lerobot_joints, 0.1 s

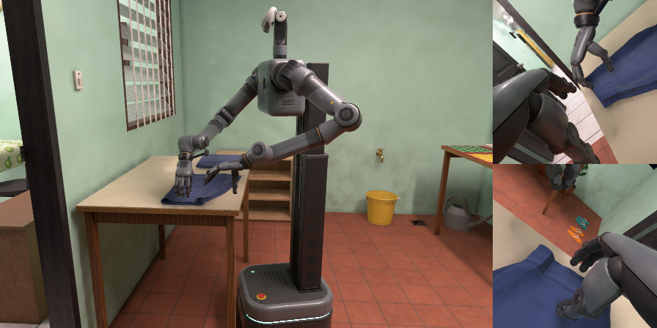R joints 43 13 -70 77 52 -44 -13, 487 151 48, 0 1 -100, 22 98 0, 60, tips 17 8 124, 27 85 125, 6 85 125, -16 86 121. L joints -46 46 -16 127 -6 -11 31, 349 267 103, 32 -10 -94, -90 30 -33, 96, tips 17 13 122, 29 -105 124, 6 -108 124, -18 -107 121. Torso joints 770. Base. Camera 461 1630 520, -15 -96 -23, -99 16 0
{"right_j1.pos": 42.5, "right_j2.pos": 12.9, "right_j3.pos": -69.6, "right_j4.pos": 76.7, "right_j5.pos": 52.4, "right_j6.pos": -43.7, "right_j7.pos": -12.7, "right_grip.pos": 62, "right_thumb_x.pos": 16.8, "right_thumb_y.pos": 8.5, "right_thumb_z.pos": 124.1, "right_index_x.pos": 27.0, "right_index_y.pos": 84.7, "right_index_z.pos": 124.9, "right_middle_x.pos": 5.6, "right_middle_y.pos": 85.2, "right_middle_z.pos": 124.6, "right_ring_x.pos": -16.0, "right_ring_y.pos": 85.5, "right_ring_z.pos": 121.2, "left_j1.pos": -46.4, "left_j2.pos": 45.6, "left_j3.pos": -16.5, "left_j4.pos": 126.5, "left_j5.pos": -5.5, "left_j6.pos": -11.3, "left_j7.pos": 31.2, "left_grip.pos": 100, "left_thumb_x.pos": 16.6, "left_thumb_y.pos": 13.1, "left_thumb_z.pos": 121.8, "left_index_x.pos": 29.0, "left_index_y.pos": -105.2, "left_index_z.pos": 123.8, "left_middle_x.pos": 5.6, "left_middle_y.pos": -107.5, "left_middle_z.pos": 124.2, "left_ring_x.pos": -18.0, "left_ring_y.pos": -106.9, "left_ring_z.pos": 121.2, "t1.pos": 770.0, "forward.pos": 0.0, "left.pos": 0.0, "turn_left.pos": 0.0}

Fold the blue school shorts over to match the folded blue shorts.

{"right_j1.pos": 41.9, "right_j2.pos": 11.7, "right_j3.pos": -70.3, "right_j4.pos": 74.3, "right_j5.pos": 51.8, "right_j6.pos": -41.9, "right_j7.pos": -13.5, "right_grip.pos": 63, "right_thumb_x.pos": 16.9, "right_thumb_y.pos": 8.1, "right_thumb_z.pos": 124.1, "right_index_x.pos": 26.8, "right_index_y.pos": 84.7, "right_index_z.pos": 124.9, "right_middle_x.pos": 5.6, "right_middle_y.pos": 85.6, "right_middle_z.pos": 124.6, "right_ring_x.pos": -16.0, "right_ring_y.pos": 85.7, "right_ring_z.pos": 121.2, "left_j1.pos": -46.4, "left_j2.pos": 45.6, "left_j3.pos": -16.5, "left_j4.pos": 126.5, "left_j5.pos": -5.5, "left_j6.pos": -11.3, "left_j7.pos": 31.2, "left_grip.pos": 100, "left_thumb_x.pos": 16.8, "left_thumb_y.pos": 12.7, "left_thumb_z.pos": 121.4, "left_index_x.pos": 29.6, "left_index_y.pos": -106.1, "left_index_z.pos": 123.7, "left_middle_x.pos": 5.6, "left_middle_y.pos": -107.4, "left_middle_z.pos": 124.3, "left_ring_x.pos": -17.7, "left_ring_y.pos": -106.2, "left_ring_z.pos": 121.2, "t1.pos": 770.1, "forward.pos": 0.0, "left.pos": 0.0, "turn_left.pos": 0.0}
